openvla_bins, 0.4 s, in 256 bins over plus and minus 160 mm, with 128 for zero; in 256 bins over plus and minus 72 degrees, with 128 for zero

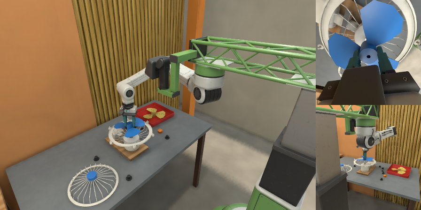R -177 119 1161, 1 88 47, 99 4 -10, 42. Base. Camera 873, -1 -88 -48

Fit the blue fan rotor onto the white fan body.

128 132 130 128 128 128 88 128 128 128
